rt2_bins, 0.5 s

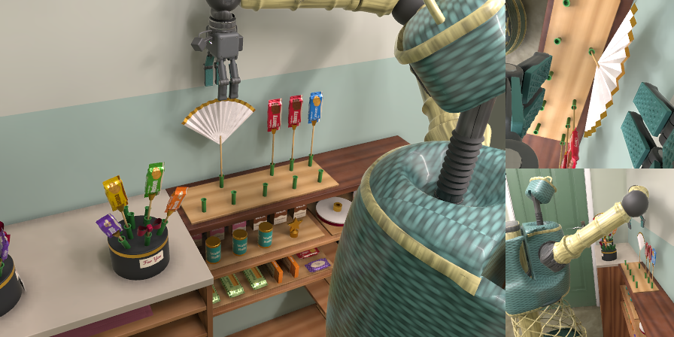R 685 -117 330, 3 0 -100, 94 -35 3, 76. Camera -127 655 815, 56 -62 -54, -73 -68 4

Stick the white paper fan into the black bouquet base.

0 131 121 118 127 129 126 82
